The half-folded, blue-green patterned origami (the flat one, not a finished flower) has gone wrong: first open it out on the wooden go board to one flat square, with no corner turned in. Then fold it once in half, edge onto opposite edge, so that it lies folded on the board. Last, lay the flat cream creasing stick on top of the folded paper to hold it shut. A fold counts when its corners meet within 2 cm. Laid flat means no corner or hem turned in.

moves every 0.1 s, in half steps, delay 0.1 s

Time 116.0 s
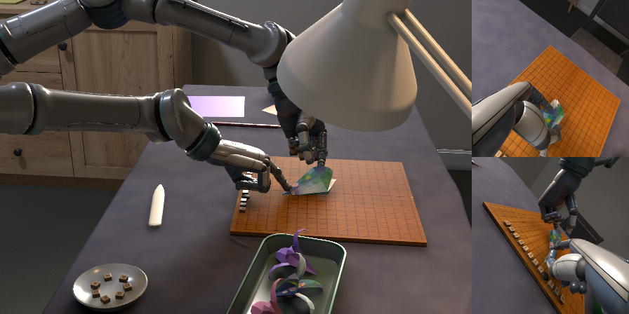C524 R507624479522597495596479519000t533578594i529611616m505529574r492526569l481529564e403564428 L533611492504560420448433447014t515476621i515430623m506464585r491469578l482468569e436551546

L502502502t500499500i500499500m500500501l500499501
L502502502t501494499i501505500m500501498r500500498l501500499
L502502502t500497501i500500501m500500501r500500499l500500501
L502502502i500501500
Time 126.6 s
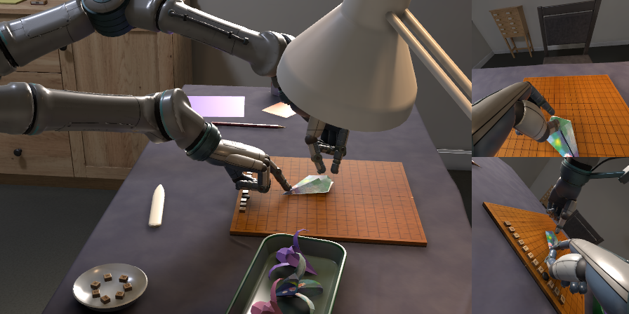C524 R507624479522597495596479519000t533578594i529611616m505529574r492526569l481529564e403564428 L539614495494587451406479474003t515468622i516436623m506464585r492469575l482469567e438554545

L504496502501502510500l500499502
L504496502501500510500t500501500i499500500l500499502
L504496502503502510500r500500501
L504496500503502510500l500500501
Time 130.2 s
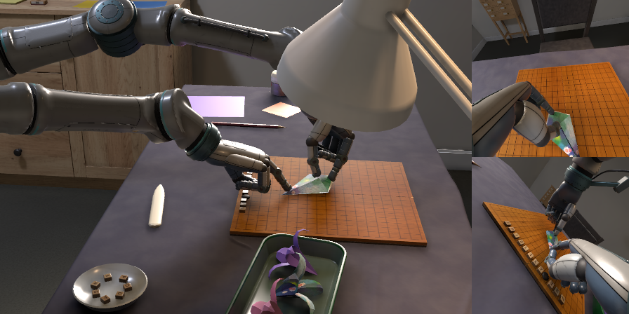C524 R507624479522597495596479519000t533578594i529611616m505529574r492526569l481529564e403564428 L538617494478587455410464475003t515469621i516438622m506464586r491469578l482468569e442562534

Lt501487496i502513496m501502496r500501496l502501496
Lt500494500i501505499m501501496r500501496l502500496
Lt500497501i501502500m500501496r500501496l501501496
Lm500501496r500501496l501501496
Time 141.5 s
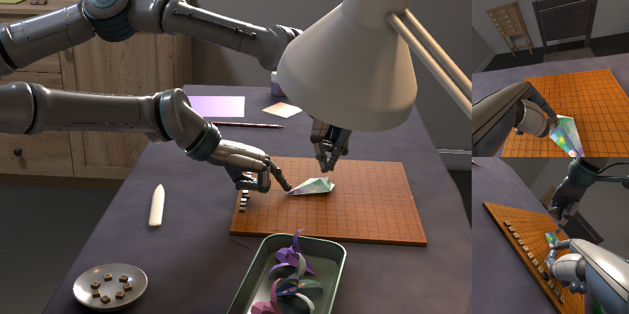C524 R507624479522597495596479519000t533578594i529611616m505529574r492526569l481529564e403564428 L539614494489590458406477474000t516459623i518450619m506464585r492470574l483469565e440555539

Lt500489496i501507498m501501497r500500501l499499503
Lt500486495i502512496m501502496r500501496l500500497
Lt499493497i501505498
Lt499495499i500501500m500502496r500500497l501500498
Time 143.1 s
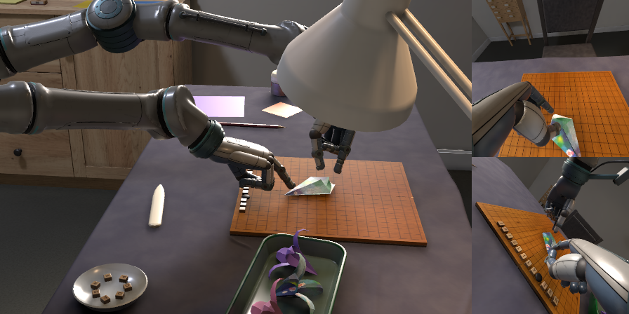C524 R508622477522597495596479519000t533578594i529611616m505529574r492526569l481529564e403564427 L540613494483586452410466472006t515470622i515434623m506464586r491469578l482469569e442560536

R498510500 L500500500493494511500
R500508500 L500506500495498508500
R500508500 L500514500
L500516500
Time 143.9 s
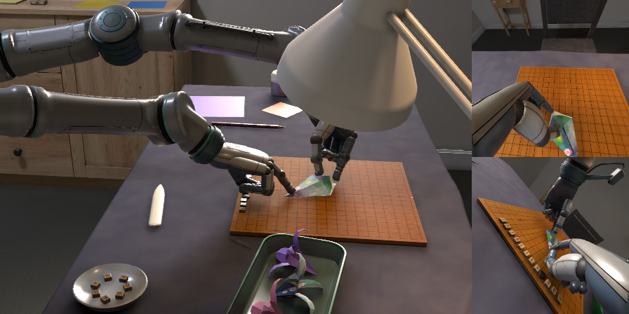C524 R508624477522597495596479519000t533578594i529611616m505529574r492526569l481529564e403565428 L539617494478581447414458471008t515471622i515434623m506464587r491469578l482468570e443565533

Ri499498500 L494500498
L494498498
L494500498
L494500498
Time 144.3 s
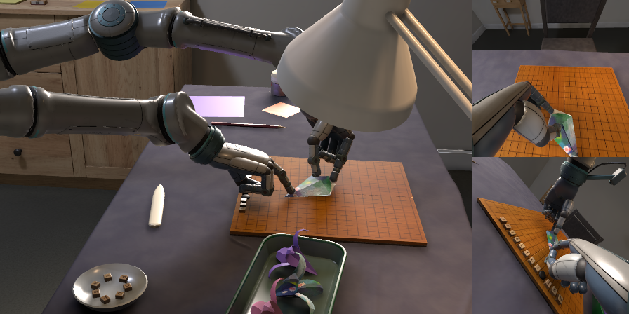C524 R508624477522597495596479519000t533578594i528610615m505529574r492526569l481529564e403565428 L538617494478581447414458471008t515471622i515434623m506464587r491469578l482468570e443563535

Ri500499501 L494500498
L494500498
L494500498
hold
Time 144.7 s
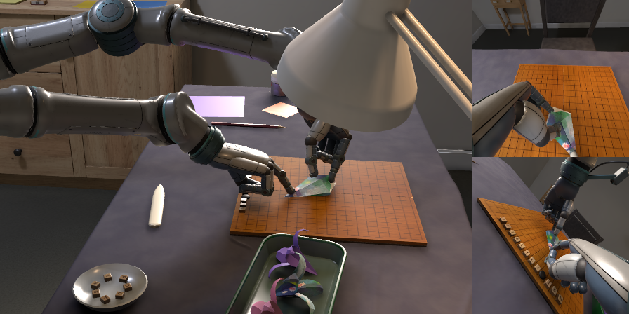C524 R508624477522597496596479519000t533578594i528610616m505529574r492526569l481529564e403565428 L537617493478582447414458471008t515471622i515434623m506464587r491469578l482468570e442561536

Ri501499501
hold
hold
Ri500499500
Ri500500499
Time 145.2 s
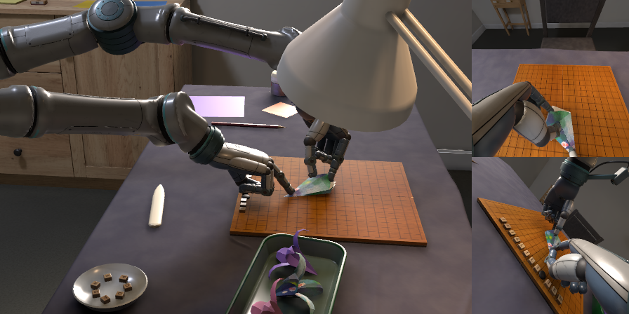C524 R508624477522597495596479519000t533578594i529610616m505529574r492526569l481529564e403565428 L536617493478581446414458471008t515471622i515434623m506464587r491469578l482468570e442561537

L500498498
Ri500499500 L500496498
L500496496
L500496496
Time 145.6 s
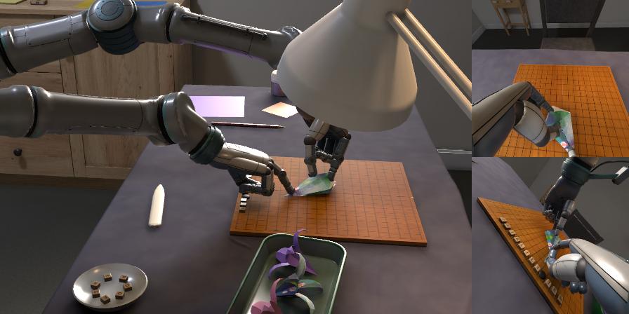C524 R508624477522597495596479519000t533578594i529610615m505529574r492526569l481529564e403565428 L536616492478582447414458471008t515471622i515434623m506464587r491469578l482468570e442561537

hold
hold
Lt500496500i500504500
Lt500494500i500505499
Ri499499501 Li501505499
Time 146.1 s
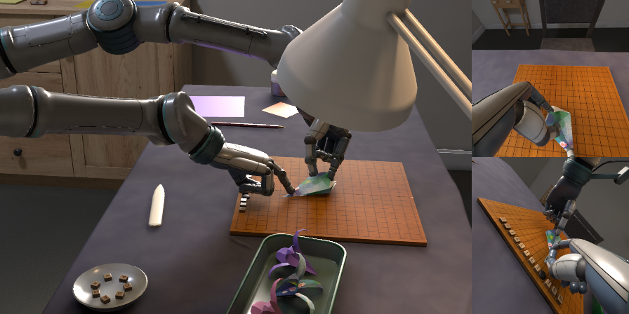C524 R508624477522597495596479519000t533578594i529610615m505529574r492526569l481529564e403565428 L536616492478582447414458471005t515469622i515436623m506464587r491469578l482468570e442561536

L502500502t500495500i500503500
Lt500496500i500498501
Lt500496500
Lt500495500i500503500
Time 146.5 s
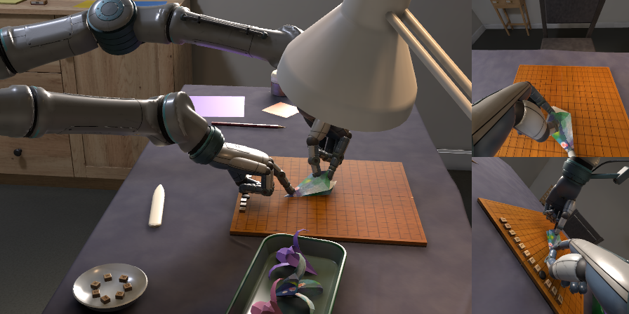C524 R508624477522597495596479519000t533578594i528610616m505529574r492526569l481529564e403565428 L537616492478581446414458471000t515463622i516438622m506464587r491469578l482468570e442561536

Lt500495500
Ri500499500 Lt500495500i501505499
Lt500495499i501505499
Lt500494499
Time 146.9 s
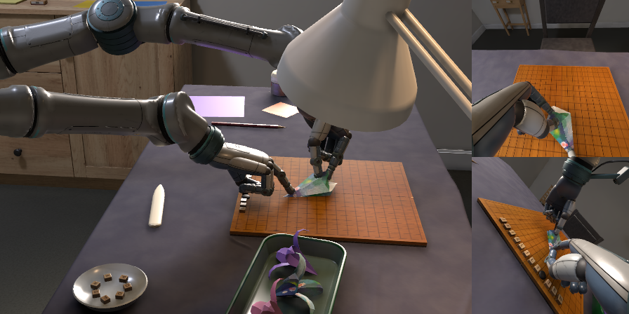C524 R508624477522597495596479519000t533578594i529610616m505529574r492526569l481529564e403565428 L537616492478582447414458471000t515460623i516442621m506463587r491469578l482468570e442561536

Lt500494499
Lt500494499i501504499
Ri501499501 Lt499493499i500504499
Li500504499
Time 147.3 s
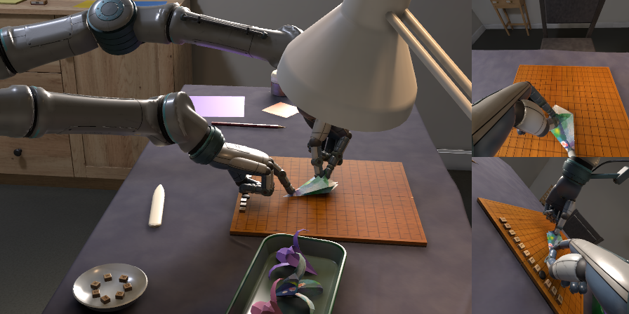C524 R508624477522597495596479519000t533578594i529610615m505529574r492526569l481529564e403565428 L537616492478582447414458471000t516460624i517445621m506463587r491469578l482468570e442561536

Li500504499
Lt500496498i501504499
Li501504499
Li501504499
Lt499491497i500503499r500500499
Lt500484494i501509497m500502497r500501497l501500498
Ri500500499 Lt501478490i502515494m500502496r500501496l501501496
Lt502476489i503517493m500502496r500501496l502501496
Lm500502496r500501496l502501496
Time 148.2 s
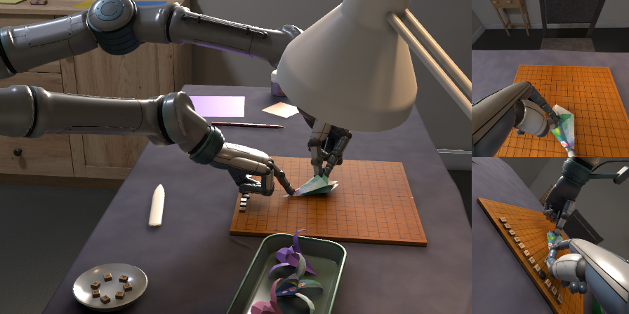C524 R508624477522597495596479519000t533578594i529610616m505529574r492526569l481529564e403565428 L537616492478582447414458471000t516461624i518448620m506463587r491469577l482468569e442561536

Lt499475489m500502496r500501496l502500496
L502500500i501517492m501502496r500501496l501501496
Ri499499501 Lm501502496r500501496l501501496
Lm501501496r500501496l500501496
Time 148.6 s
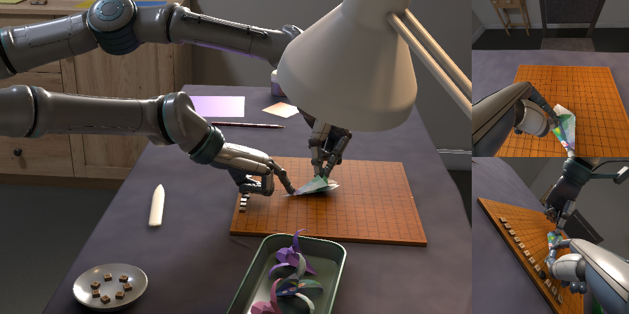C524 R508624477522597495596479519000t533578594i529611615m505529574r492526569l481529564e403565428 L537616492478582447414458471000t516460624i518448620m506465583r492470573l484469563e442561536

L502500502r500501496
Lm500501496r500501496
Lm500501496r500500496l500499499
Ri500498501 Lr500500496l500499499
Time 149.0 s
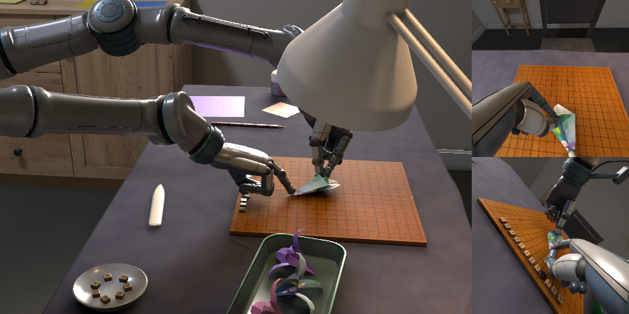C524 R508624477522597495596479519000t533578594i529611615m505529574r492526569l481529564e403565428 L537616492478581446414458471000t516460624i518448620m506465581r492472567l483470558e442561536

Lm500501496
Lm501501496r500500497
Lm501501496
Ri500498501 Lm501501496
Ri500497501 Lm500501496
R500500500 Lm500501496
R500484500 Lm500501496
R500466498i500498501e499494492 Lm500501496
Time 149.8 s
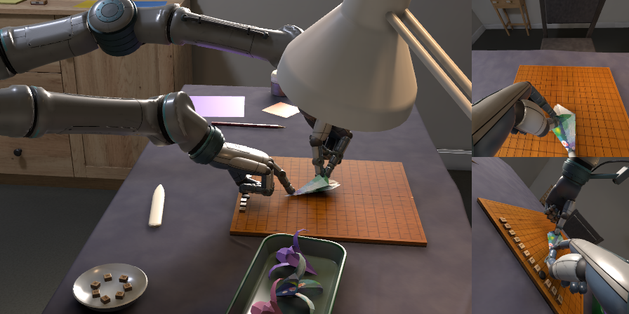C524 R508624477522597495596479519000t533578594i529610616m505529574r492526569l481529564e403565428 L537616492478581447414458471000t516460624i518448620m507466575r492472565l483469557e442561536

R495468490i500500501e497486484 L500500494502510496500m500501496
R492484479500502500500i500502500e494482477 L499498486505524490500
R490492473500504500500i500502499 L499496484507530487500m500501497
R488494473500504502500i500503498 L499496484507530485500
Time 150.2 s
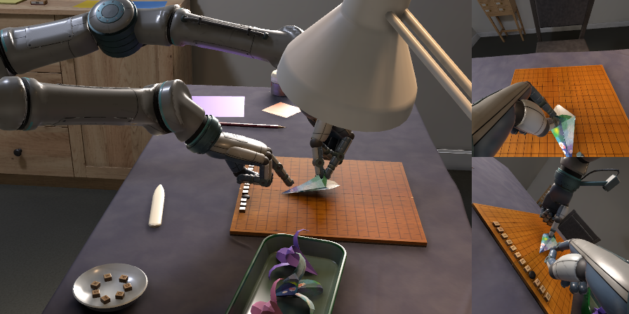C524 R507619474522597495596479518000t533578594i529610616m505529574r492526569l481529564e402562425 L537616491476584451409462480000t516460624i518448620m507467572r492472565l483469557e442562535

R488492473500504502500 L499496484507530485500
R488494473500504500500i500499500 L499498484505532484500
R490494473500504500500 L499498482505532486500
R490494473i500499501 L501498484507530487500
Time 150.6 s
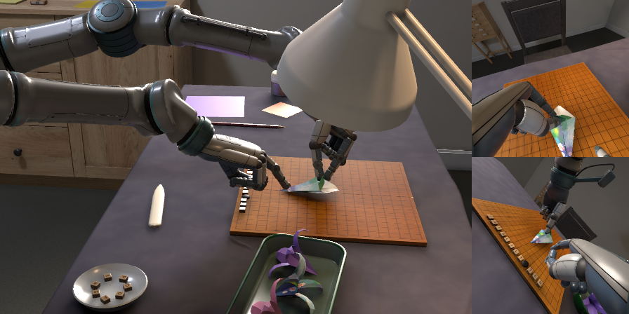C524 R504617469522597495597479515000t533578594i529611615m505529574r492526569l481529564e400558420 L537615488476589461403474501000t516460624i518448620m506467572r492472565l483469557e442562535

R488494473500504500500 L499496484507532487500
R488494473500504500500e492490475 L499496484507532485500
R496498476 L499496484507530485500
R506500476i500501499 L499498484507530487500
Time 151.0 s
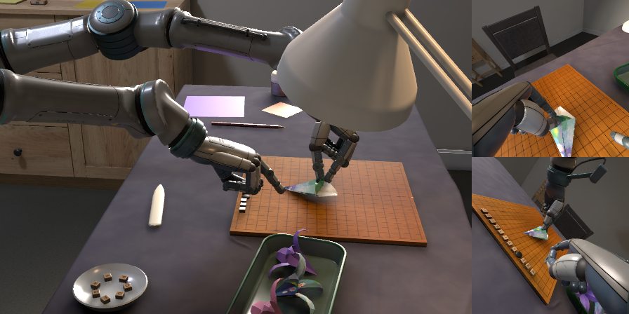C524 R502616463522597494597479513000t533578594i529611616m505529574r492526569l481529564e398555415 L537614485478593472404484523000t516460624i518448620m506467571r492472565l483469557e443563534

R508502479 L499498484505532486500
R510502477i500500499 L497498484505532486500
R510502477i500499500 L495496484503530484500
R510504479 L491498481497528484500
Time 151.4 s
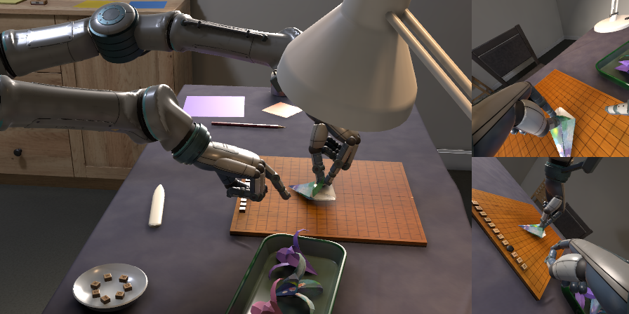C524 R504616459522597494597479513000t533578594i529611615m505529574r492526569l481529564e398556412 L537614482482596480409491542000t516460624i518448620m506467571r492472565l483469557e443564533

R510504479 L491500483495528484500
R508502479 L491502485495528484500
R508502477 L489502483493530483500
R510502477 L489500483493528483500
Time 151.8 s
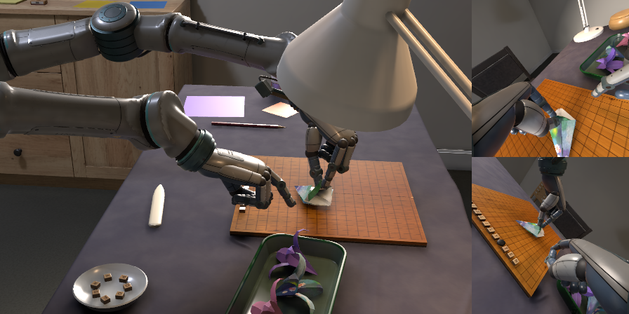C524 R505617454522597494597479513000t533578594i529610615m505529574r492526569l481529564e398557410 L535614478490598481420503560000t516460624i518448620m506467571r492472565l483469557e443565537

R510502479 L491502483493528483500e503520514
R510502481 L491502483495528486500e501526510
R507502487 L491502483495528486500e502526506
R502500494 L491502483493528483500e502518504
